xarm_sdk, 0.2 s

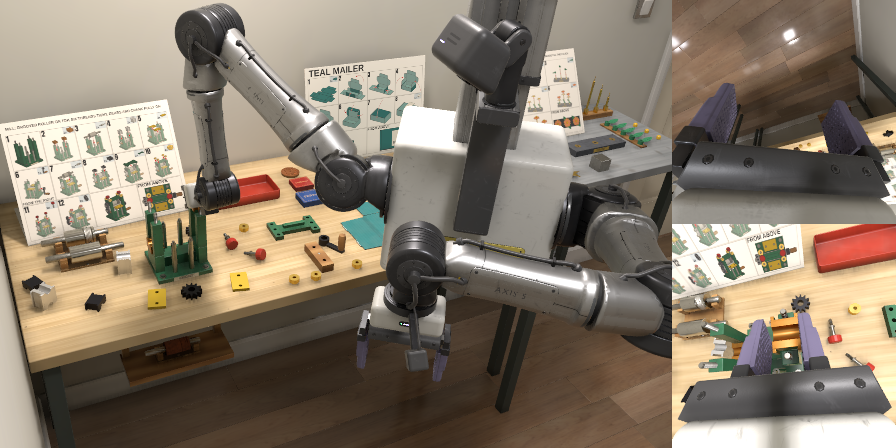R -170 -600 190, -67 -52 -53, -61 80 0, 31. L 440 -87 359, 0 0 -100, 0 -100 0, 94. Base. Camera 1180 -94 1043, -83 -11 -54, -17 98 7
right.set_servo_cartesian([-170.4, -600.5, 190.2, -179.5, -57.9, -143.1])
right.set_gripper_position(280)
left.set_servo_cartesian([440.3, -87.1, 359.1, 180.0, 0.0, 0.1])
left.set_gripper_position(850)
base.move(0.0, 0.0, 0.0)

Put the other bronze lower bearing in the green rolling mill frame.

right.set_servo_cartesian([-169.5, -600.9, 188.2, -179.5, -57.9, -143.1])
right.set_gripper_position(182)
left.set_servo_cartesian([440.0, -87.0, 359.3, 180.0, 0.0, 0.1])
base.move(0.0, 0.1, 0.0)
